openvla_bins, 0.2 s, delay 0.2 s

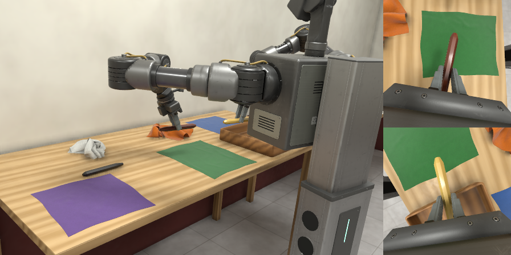R 223 -39 1640, -29 95 13, -54 -28 80, 21. L -61 -5 1460, 30 83 48, 53 27 -80, 20. Base. Camera 1346, 7 -96 -28

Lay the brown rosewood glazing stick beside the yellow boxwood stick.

128 128 128 128 128 128 37 128 128 128 128 128 128 34 128 128 142
